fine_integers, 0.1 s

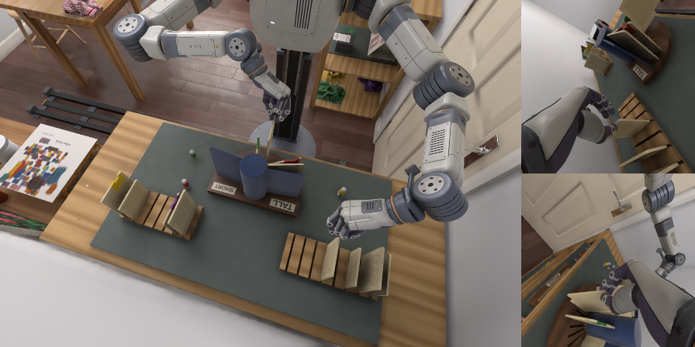R 414 28 1060, 43 6 -90, -4 100 4, 0, tips 15 38 123, 24 53 125, 7 54 125, -10 43 56, -22 42 51. L 712 277 1059, 37 -6 -93, 5 100 -4, 16, tips 15 -31 124, 24 -62 125, 7 -63 125, -10 -41 66, -21 -39 59. Base. Camera 911 128 1678, -43 -13 -89, -27 96 -1
41365,2766,105983,-469,26942,723,0,1469,3822,12330,2409,5264,12509,670,5374,12490,-1006,4325,5575,-2202,4188,5071,71206,27729,105864,524,27565,-714,1621,1485,-3127,12414,2398,-6237,12529,655,-6260,12495,-1014,-4065,6616,-2127,-3897,5940,0,0,0

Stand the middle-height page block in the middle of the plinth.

42911,2457,105271,162,26823,593,0,1666,5273,11777,2173,4429,12156,563,4652,12111,-1017,4348,5562,-2165,4188,5063,71179,27668,105871,531,27563,-715,1633,1493,-3115,12414,2396,-6243,12528,653,-6266,12493,-1019,-4068,6579,-2156,-3965,5861,3,-6,1
